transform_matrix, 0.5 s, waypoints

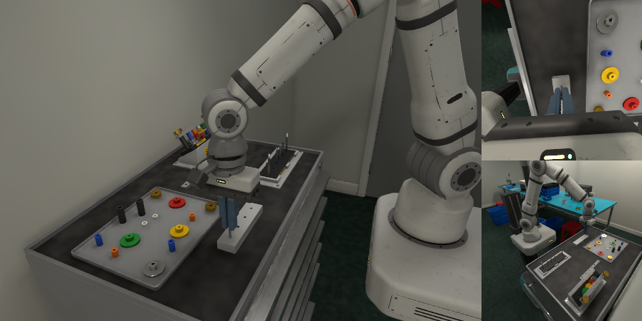R 439 265 58, 0 0 -100, 100 -3 0, 3. Base. Camera 207 726 457, 36 -81 -46, -92 -40 -2
matrix: 0.026 1.000 0.001 0.439 1.000 -0.026 0.001 0.265 0.001 0.001 -1.000 0.058; gripper: 0.003
base: 0.000 0.000 0.000

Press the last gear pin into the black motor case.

matrix: 0.026 1.000 0.001 0.440 1.000 -0.026 0.001 0.216 0.001 0.001 -1.000 0.101; gripper: 0.000
